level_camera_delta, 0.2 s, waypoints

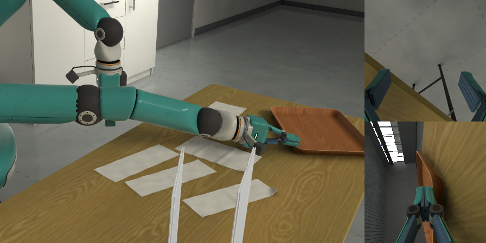R 320 513 1162, 97 19 13, -19 98 -2, 0. L -162 524 1247, 0 100 0, -28 0 96, 96. Camera 1280, 3 38 92, 100 -7 0

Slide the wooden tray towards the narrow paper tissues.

R500504501 L500500500
